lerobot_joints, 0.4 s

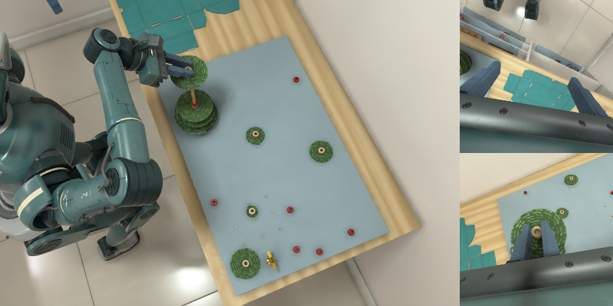R joints 143 29 -106 112 -93 93 99, 463 -137 294, 71 -30 -64, -40 -92 -1, 17. L joints 160 46 -110 102 -36 111 -121, 287 209 345, 0 0 -100, 0 100 0, 110. Torso joints 259. Base. Camera 259 -613 1116, 19 27 -94, 82 -58 0
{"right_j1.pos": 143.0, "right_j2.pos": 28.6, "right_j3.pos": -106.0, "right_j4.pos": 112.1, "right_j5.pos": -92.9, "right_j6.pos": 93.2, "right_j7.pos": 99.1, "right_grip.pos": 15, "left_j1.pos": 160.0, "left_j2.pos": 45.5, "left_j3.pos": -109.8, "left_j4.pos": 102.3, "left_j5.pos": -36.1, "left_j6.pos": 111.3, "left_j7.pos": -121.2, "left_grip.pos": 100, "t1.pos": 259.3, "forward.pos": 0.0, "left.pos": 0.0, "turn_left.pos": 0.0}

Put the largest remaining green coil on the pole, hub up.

{"right_j1.pos": 139.8, "right_j2.pos": 28.8, "right_j3.pos": -108.0, "right_j4.pos": 117.1, "right_j5.pos": -96.7, "right_j6.pos": 91.7, "right_j7.pos": 104.8, "right_grip.pos": 0, "left_j1.pos": 160.0, "left_j2.pos": 45.5, "left_j3.pos": -109.8, "left_j4.pos": 102.2, "left_j5.pos": -36.1, "left_j6.pos": 111.3, "left_j7.pos": -121.3, "left_grip.pos": 100, "t1.pos": 259.2, "forward.pos": -0.1, "left.pos": 0.1, "turn_left.pos": 0.0}
